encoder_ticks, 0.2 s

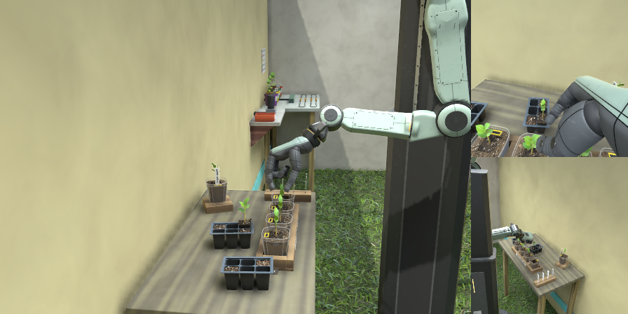R joints 75 -17 112 26 -54 4, 302 -349 179, 48 6 -87, 22 -97 5, 13, tips 20 34 149, 20 79 150, 8 53 89, -13 48 79. Torso joints 837. Base. Camera 1457 215 633, -82 -51 -27, -52 85 -3
2897,1851,3327,2347,1435,2095,13,20,34,149,20,79,150,8,53,89,-13,48,79,837,0,0,2048

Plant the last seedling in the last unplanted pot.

2842,1838,3370,2205,1455,2297,13,20,34,149,21,78,150,8,53,89,-13,48,79,837,0,0,2048
